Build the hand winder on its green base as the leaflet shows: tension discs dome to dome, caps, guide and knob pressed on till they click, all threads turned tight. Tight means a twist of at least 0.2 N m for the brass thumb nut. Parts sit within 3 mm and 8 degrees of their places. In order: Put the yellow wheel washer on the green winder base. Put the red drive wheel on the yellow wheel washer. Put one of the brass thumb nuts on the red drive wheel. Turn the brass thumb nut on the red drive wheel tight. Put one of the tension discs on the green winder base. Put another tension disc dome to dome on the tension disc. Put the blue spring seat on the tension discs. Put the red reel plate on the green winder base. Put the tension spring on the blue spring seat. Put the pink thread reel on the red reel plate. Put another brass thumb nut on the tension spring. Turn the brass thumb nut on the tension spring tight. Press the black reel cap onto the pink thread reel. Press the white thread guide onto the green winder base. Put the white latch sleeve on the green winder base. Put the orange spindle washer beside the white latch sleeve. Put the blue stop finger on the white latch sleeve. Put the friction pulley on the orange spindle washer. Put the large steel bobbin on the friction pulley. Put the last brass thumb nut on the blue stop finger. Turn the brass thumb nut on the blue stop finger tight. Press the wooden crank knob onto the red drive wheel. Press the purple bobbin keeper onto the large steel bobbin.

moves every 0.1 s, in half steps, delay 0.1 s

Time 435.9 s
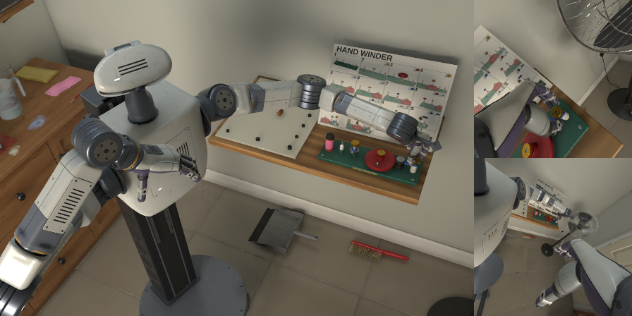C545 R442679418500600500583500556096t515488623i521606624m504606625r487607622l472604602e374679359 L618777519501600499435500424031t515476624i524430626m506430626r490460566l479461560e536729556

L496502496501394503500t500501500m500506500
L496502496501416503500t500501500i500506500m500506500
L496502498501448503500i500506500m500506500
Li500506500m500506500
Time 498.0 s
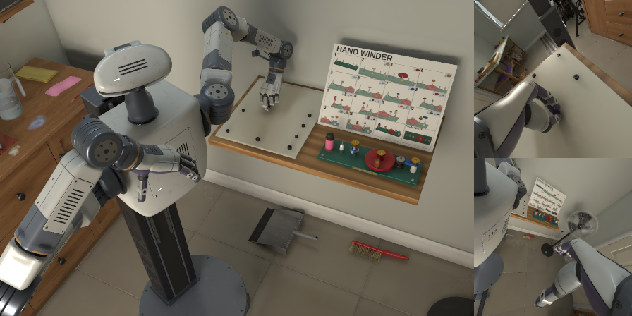C545 R442679418500600500583500556096t515488623i521606624m504606625r487607622l472604602e374679359 L503787617500600500547500588007t515465624i524445626m506442626r490460562l479460556e467688602

Lt501492498r500500497l500500498
Ll500499498
L500496500i498505498r500499497l500499498
L500486500t501491497l500499498
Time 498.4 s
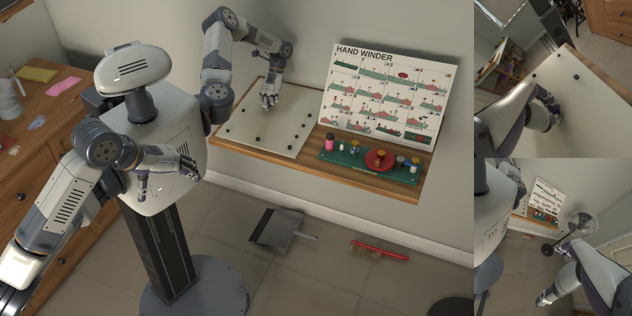C545 R442679418500600500583500556096t515488623i521606624m504606625r487607622l472604602e374679359 L503787617500600500547500588006t515465624i524445626m506442625r490459558l479459553e467688602

L511476492500498500500l500499498
L529472474500496500500i499505498r499499499e510476494
L550470454500494500500m500505498e521474493
L568468436497494501500r499499499e529476492
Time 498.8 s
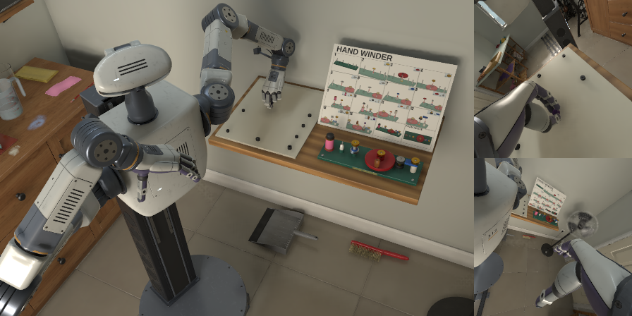C545 R442679418500600500583500556096t515488623i521606624m504606625r487607622l472604602e374679359 L506783614500600500545499589006t515465624i523445625m506442625r490458557l478458551e467686602

L584468423497492501500e533482492
L594468415498490499500e538486492
L600470409498488499500t500490497r500499500e545492491
L603470407498488499500e539512497
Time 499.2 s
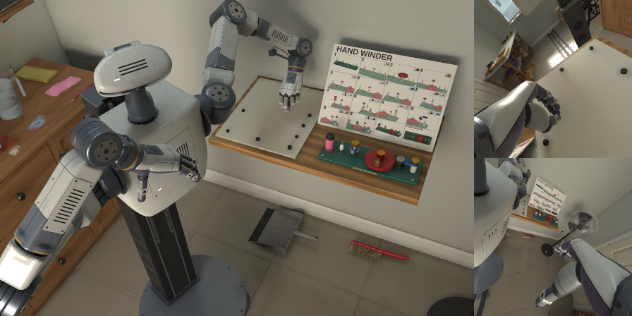C545 R442679418500600500583500556096t515488623i521606624m504606625r487607622l472604602e374679359 L523776599500600500540500592006t515465624i524445625m506442625r490458556l478458551e474682600

L605472403498486499500e541522498
L608472402498486499500e553518493
L608476402498486499500
L610478403496486498500
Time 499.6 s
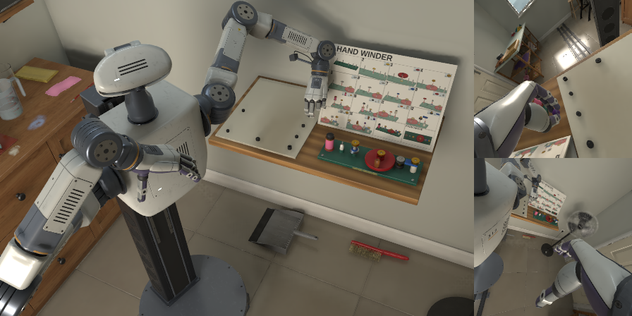C545 R442679418500600500583500556096t515488623i521606624m504606625r487607622l472604602e374679359 L546770577500600499530501595006t515465624i524445625m506442625r490457556l478458551e487685598

L610480403496484498500
L610482403498484499500
L609486405498486499500
L611490404498486499500
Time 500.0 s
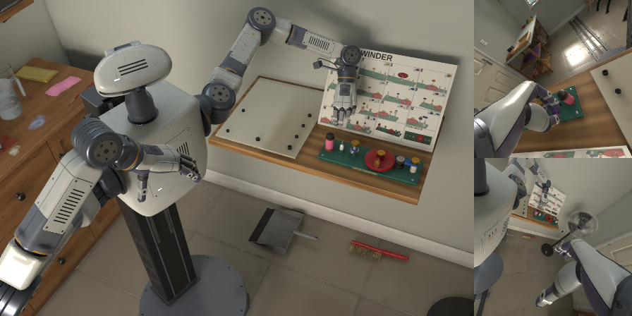C545 R442679418500600500583500556096t515488623i521606624m504606625r487607622l472604602e374679359 L565767560500600498522502598006t515465624i524445625m506442625r490457556l478458551e498689595

L611494404498486499500
L609498405500488500500
L604502409500488500500
L600508414498488499500
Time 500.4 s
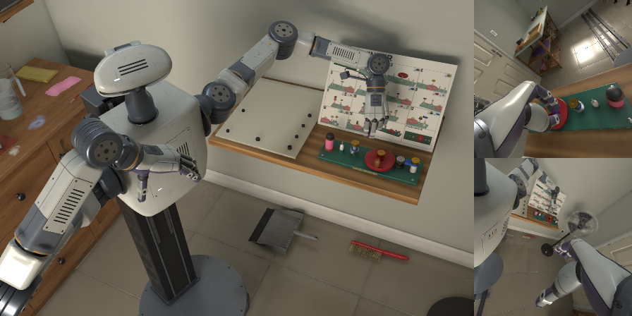C545 R442679418500600500583500556096t515488623i521606624m504606625r487607622l472604602e374679359 L587766541500600497513503599006t515465624i524445625m506442625r490457556l478458551e515697586

L592514425498490499500
L578522439500492500500
L561528455
L541528472501496498500
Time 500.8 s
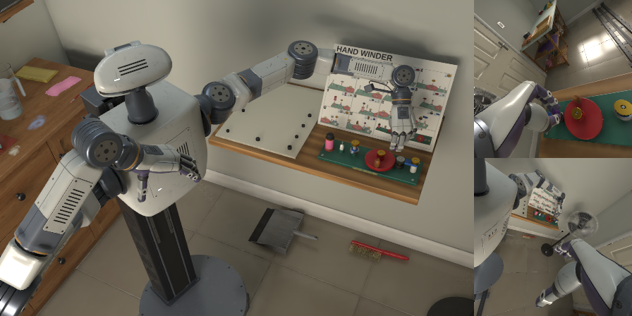C545 R442679418500600500583500556096t515488623i521606624m504606625r487607622l472604602e374679359 L604769527499600496506504600006t515465624i524445625m506442625r490457556l478458551e530708571

L522520487
L508510497
hold
hold
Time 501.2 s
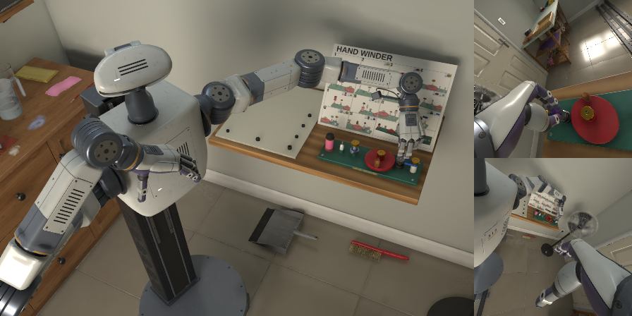C545 R442679418500600500583500556096t515488623i521606624m504606625r487607622l472604602e374679359 L608773524500600496505504600006t515465624i524445625m506442625r490457556l478458551e535712564

hold
hold
L500502500
L500506500
L500508500
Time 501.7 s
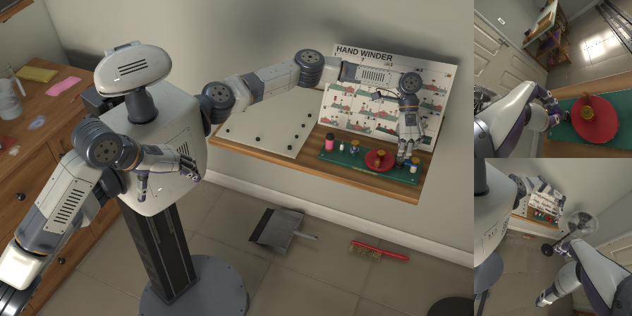C545 R442679418500600500583500556096t515488623i521606624m504606625r487607622l472604602e374679359 L608773524500600496505504600006t515465624i524445625m506442625r490457556l478458551e535712565

L500508500
L500508500
L500508500
L500508500
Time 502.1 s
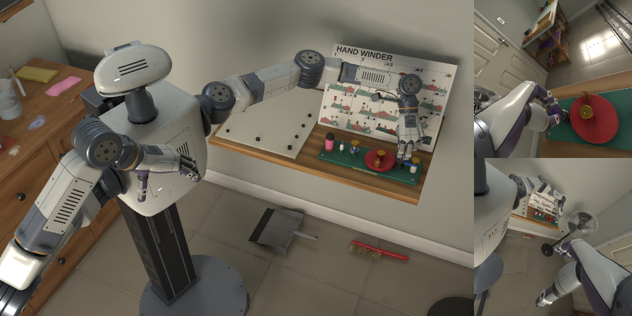C545 R442679418500600500583500556096t515488623i521606624m504606625r487607622l472604602e374679359 L608774524500600496505504600006t515465624i524445625m506442625r490457556l478458551e535713564

L500508500
L500508500t501490497m500506497
hold
hold
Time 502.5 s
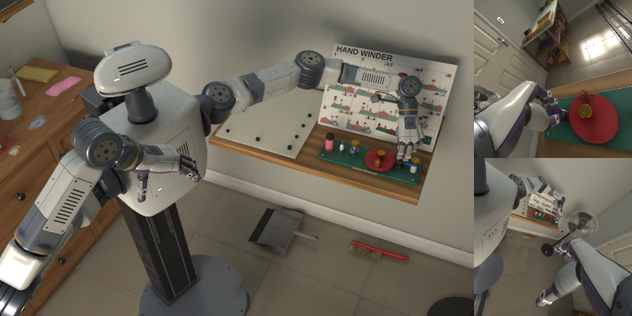C545 R442679418500600500583500556096t515488623i521606624m504606625r487607622l472604602e374679359 L608776524500600496505504600006t515465624i524445625m506442625r490457556l478458551e535713564

hold
Lt502486495i499507497m499507496
L500504500t503474489i497513495m499513493r500500501l501500501
L500508500t505464481i496518492m499518490
L500512500t505464481m499519490
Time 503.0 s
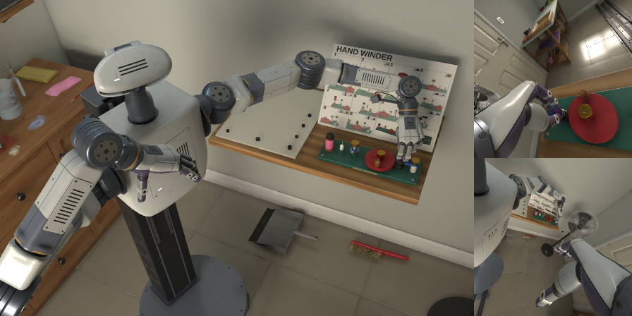C545 R442679418500600500583500556096t515488623i521606624m504606625r487607622l472604602e374679359 L608776524500600496505504600005t515464624i524446625m506443625r490457556l478458551e535713564

L500514500i496518491m500519489r500500499l500500499
L500518500m500520489
L500520500t505467482
L503520499
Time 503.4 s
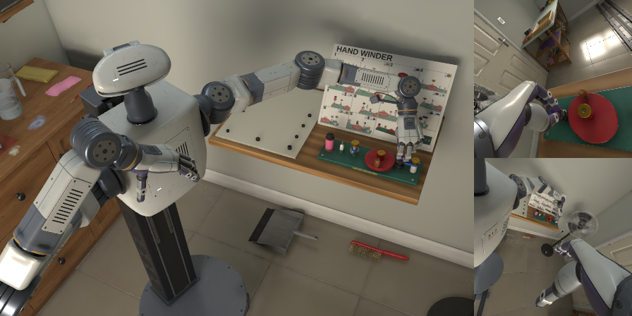C545 R441679418500600500583500556096t515488623i521606624m504606625r487607622l472604602e374679359 L608776524501600495505505600002t515462623i523447625m505442625r490457556l478458551e535713564

hold
L502520501
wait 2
L502522501
L502526501
L502528501
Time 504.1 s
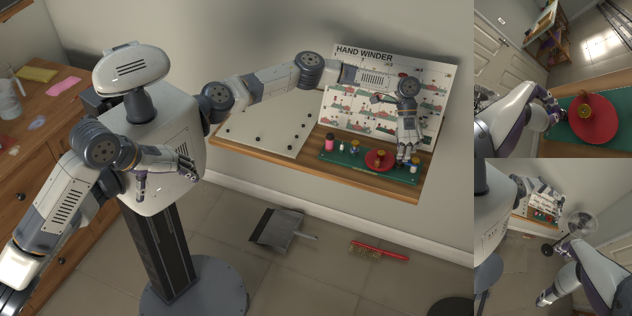C545 R441679418500600500583500556096t515488623i521606624m504606625r487607622l472604602e374679359 L608777524501600495505505600003t515463623i523447625m507442625r490457556l478458551e535714564

Lt506465481m498519489
hold
hold
L502528501
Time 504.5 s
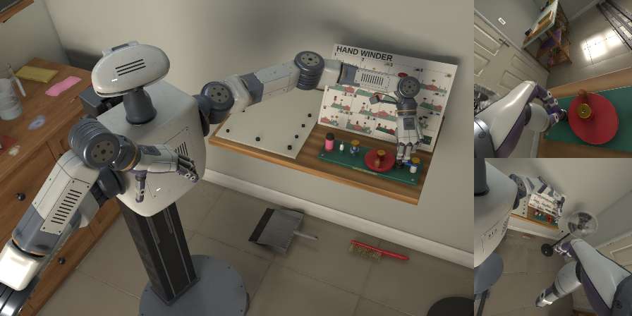C545 R441679418500600500583500556096t515488623i521606624m504606625r487607622l472604602e374679359 L608777524501600495505505600003t514463623i523447624m507441625r490457556l478458551e535714564

L502532501
L502534501
hold
L506506501501500503500
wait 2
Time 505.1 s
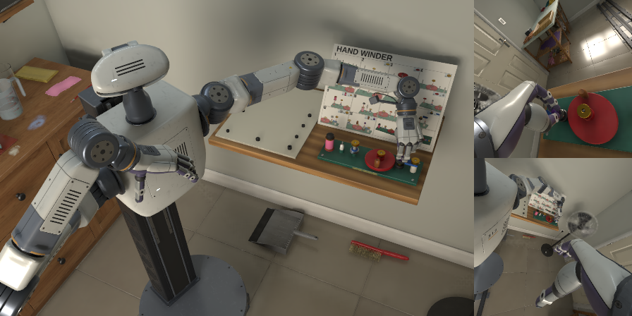C545 R441679418500600500583500556096t515488623i521606624m504606625r487607622l472604602e374679359 L608777524501600495505505600003t514462623i523447624m507441625r490457556l478458551e535714564

hold
hold
hold
L502506501504500502500
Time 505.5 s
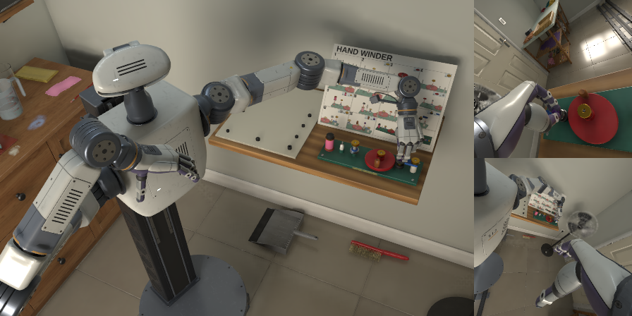C545 R441679418500600500583500556096t515488623i521606624m504606625r487607622l472604602e374679359 L608776524500600495504505600003t515463623i523447624m507441625r490457556l478458551e535714564

L502502501
L502498501
L502496501
hold
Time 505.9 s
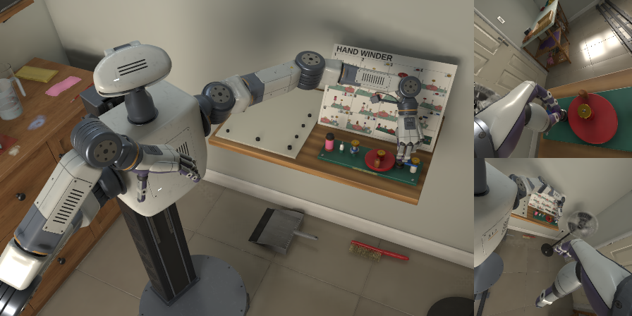C545 R442679418500600500583500556096t515488623i521606624m504606625r487607622l472604602e374679359 L608776524499600496505504600003t515463623i523447624m507441625r490457556l478458551e535713564

hold
Lt504466482
hold
hold
L503496499
